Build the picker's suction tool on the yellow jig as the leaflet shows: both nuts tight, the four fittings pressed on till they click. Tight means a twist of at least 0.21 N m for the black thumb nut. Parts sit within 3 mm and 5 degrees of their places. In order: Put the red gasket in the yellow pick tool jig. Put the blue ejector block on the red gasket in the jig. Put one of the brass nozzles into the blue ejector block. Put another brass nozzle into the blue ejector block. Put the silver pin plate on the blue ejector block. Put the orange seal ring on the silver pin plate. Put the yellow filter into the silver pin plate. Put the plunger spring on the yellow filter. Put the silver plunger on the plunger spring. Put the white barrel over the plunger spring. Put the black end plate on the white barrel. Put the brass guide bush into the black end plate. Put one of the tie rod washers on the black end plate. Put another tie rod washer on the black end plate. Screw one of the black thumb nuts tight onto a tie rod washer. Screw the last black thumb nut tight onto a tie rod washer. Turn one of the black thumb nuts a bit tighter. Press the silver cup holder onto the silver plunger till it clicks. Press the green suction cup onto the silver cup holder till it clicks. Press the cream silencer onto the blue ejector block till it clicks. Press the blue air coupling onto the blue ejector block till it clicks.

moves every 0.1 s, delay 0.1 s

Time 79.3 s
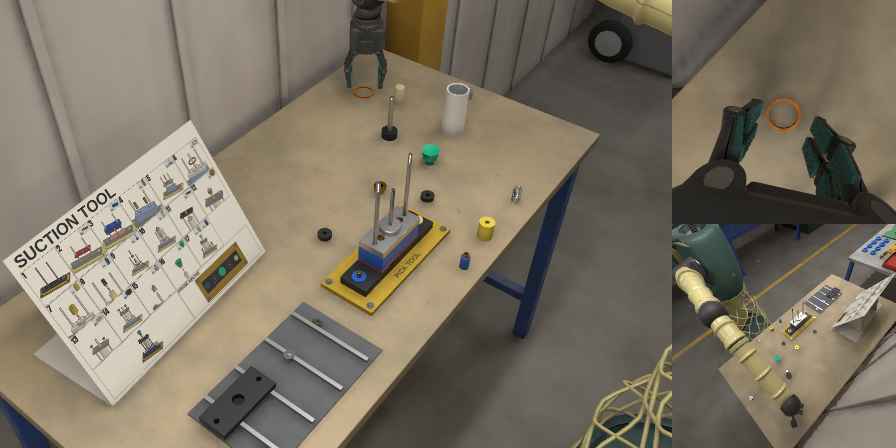C544 R518754644501600499600499495064e601642576

hold
R500499499
hold
hold
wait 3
R500508502
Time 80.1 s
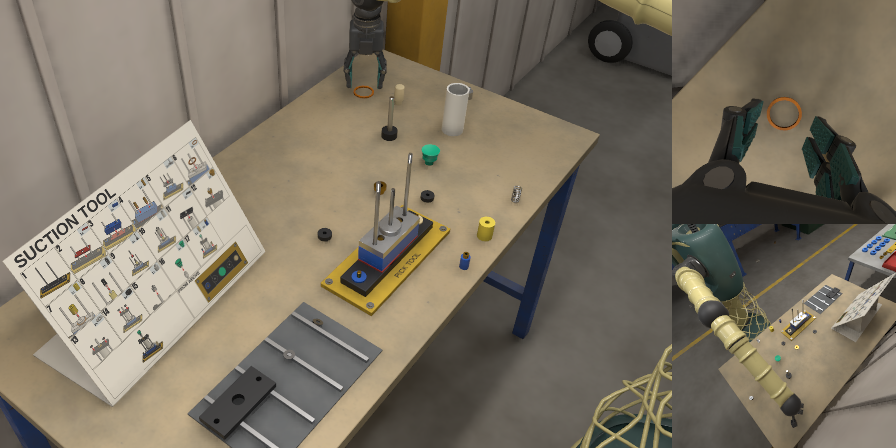C544 R518754644501600499600499495064e601642576

R500517504
R500520503
R499515501
R500508499
R500501499501500500500
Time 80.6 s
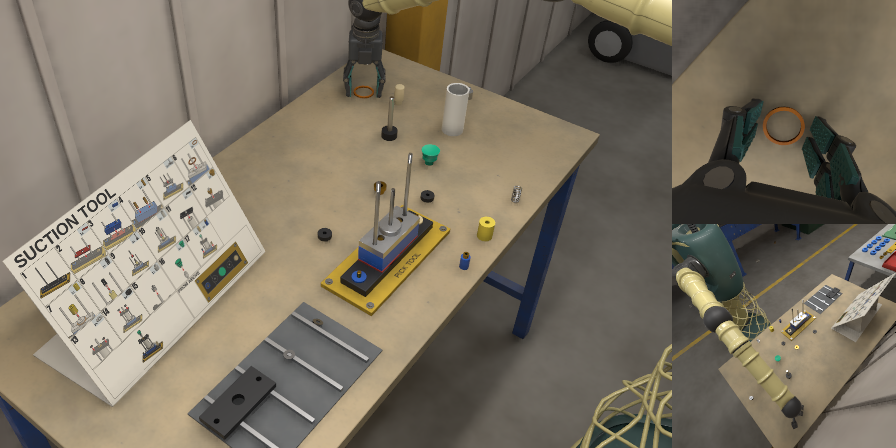C544 R518762645501600499600499495064e600650576

R500500499
hold
R500500499500500500460
R500500499500500500460
R501501500500500500460
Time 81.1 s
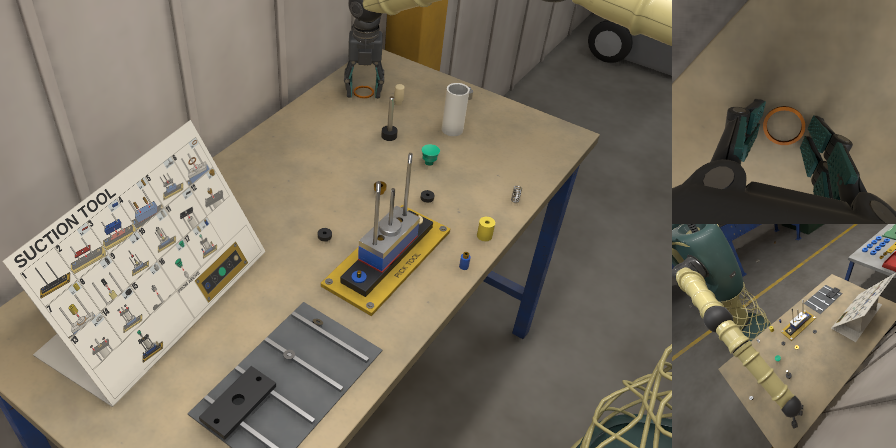C544 R518761645501600499600499495050e600650576

R501502500500500500490
R500502500500500500490
R500502500500500500490
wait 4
R501489499
R501475497
R500460488
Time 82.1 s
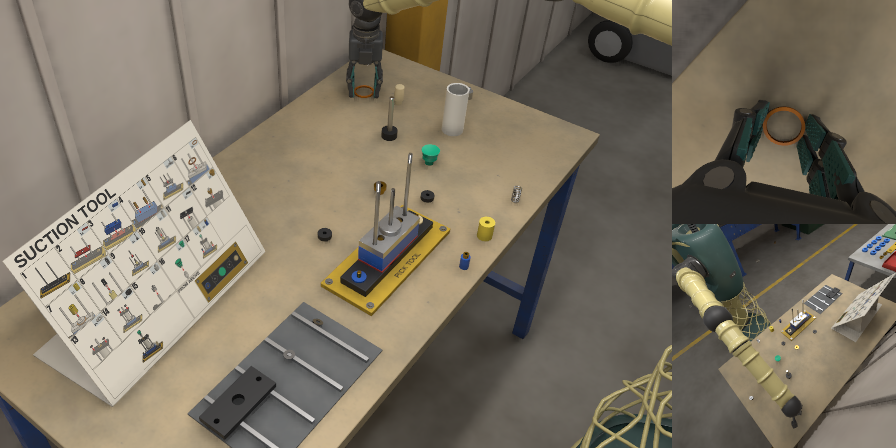C544 R518759645501600499600499495049e601644576

R501455476e506448493
R502458463
R503467455
R503473450
R502477448
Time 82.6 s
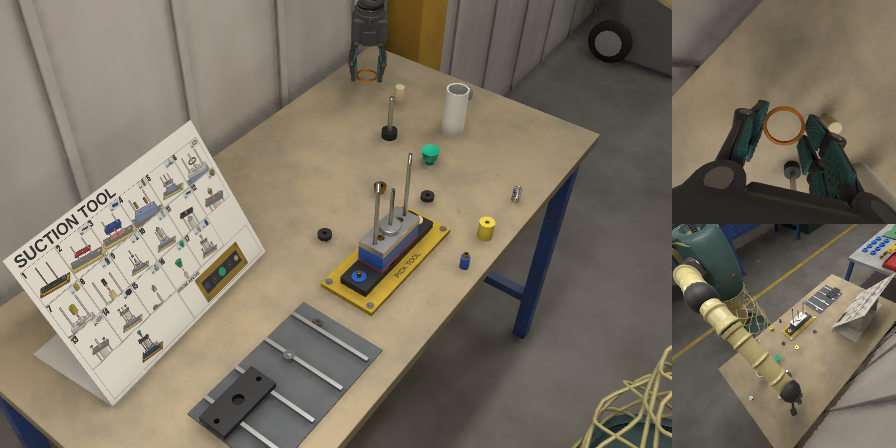C544 R518739628500600500600500495049e603615568

R502478448
R503478448
R503478447
R503478447e503467473
R502479447e504469473
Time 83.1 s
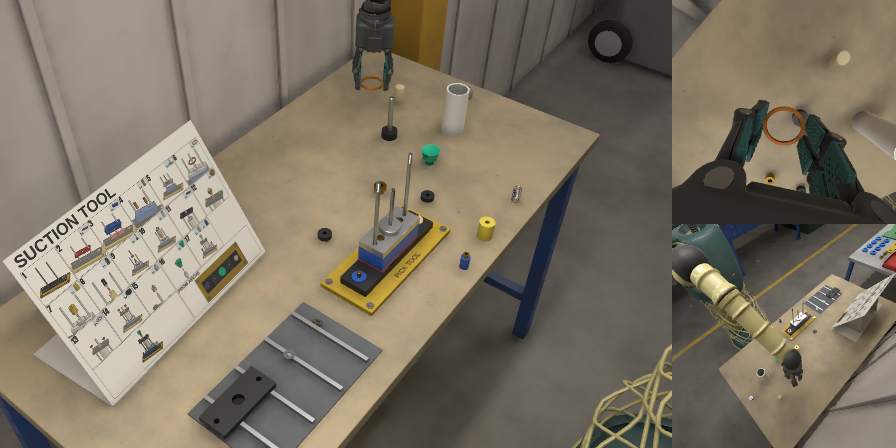C544 R520727600500600500600500495049e604594553

R502479447e504470471
R502479447e504471469
R503479448e504473469
R503478447e505475468
R502478448e506476468
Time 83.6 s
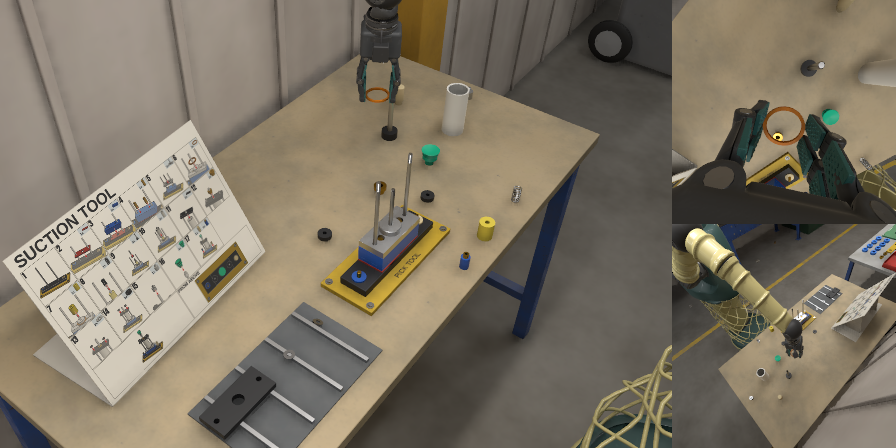C544 R521715572500600500600500495049e607578536

R502479448e506478467
R502479448e506479468
R502479447e507480467
R502478448e508481467
R502479448e509483467
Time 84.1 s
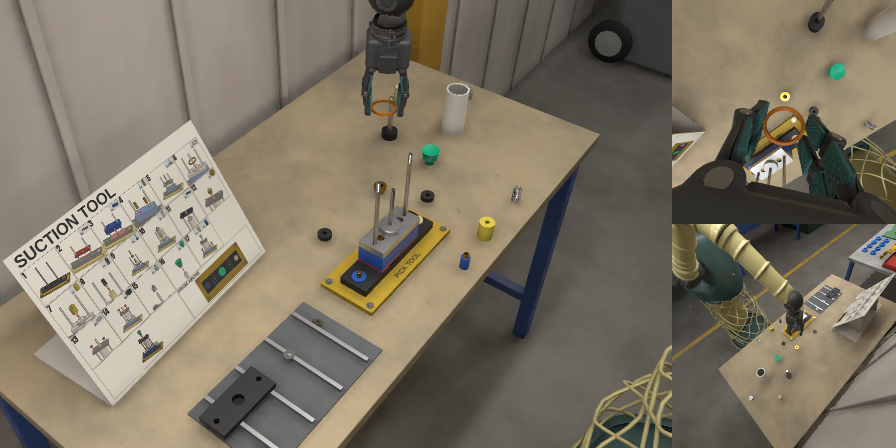C544 R523704543500600500600500495049e611566517

R502479448e510483468
R502479447
R502479448
R503480448
R503484450
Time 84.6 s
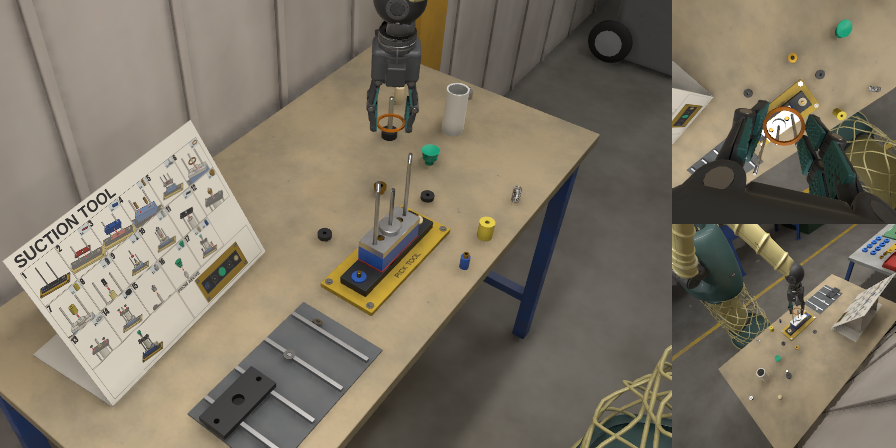C544 R524693515501600500600499495049e616557497

R502504461
R500527473
R499545488e478518499
R499553497e474523505
R500555500e472526506
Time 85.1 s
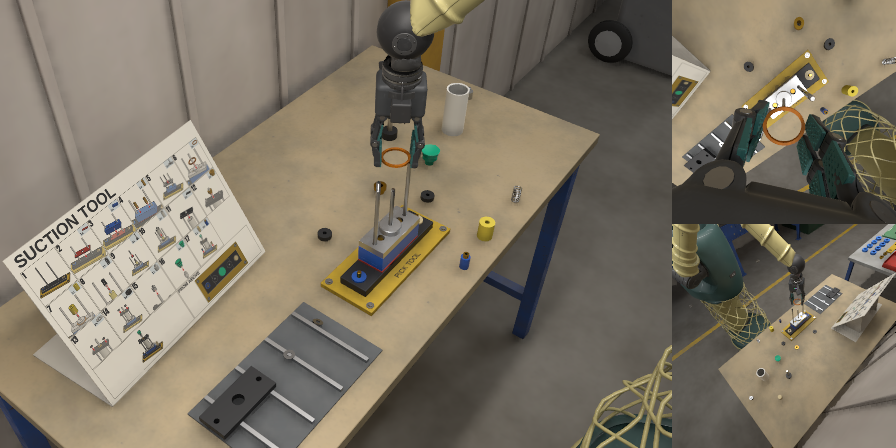C544 R524704499501600500600498495049e609563491

R501555500e472528504
R500552500e474527503
R500547501e476526502
R500535501e482521502
R500521500
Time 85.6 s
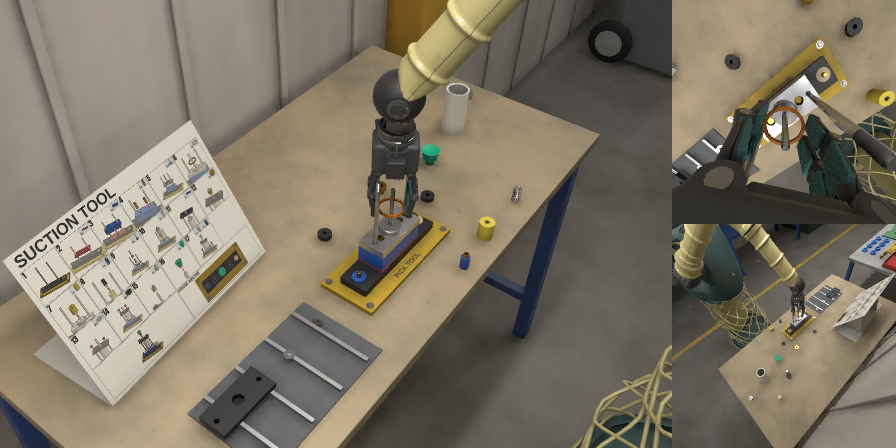C544 R525731500501600499600498495049e595578493

R501510500
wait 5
R500500500
hold
hold
hold
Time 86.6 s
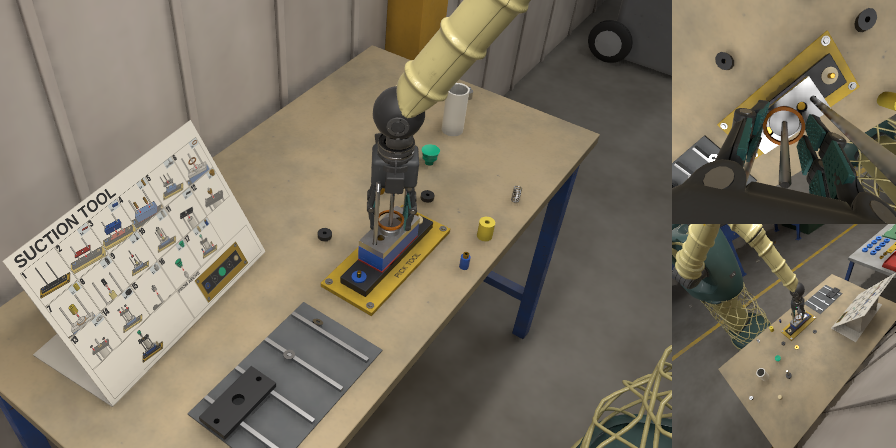C544 R525735500501600499600499495049e594579493

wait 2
R501501500
R501503500
R501505499
R500505499
R500505500
R500505500
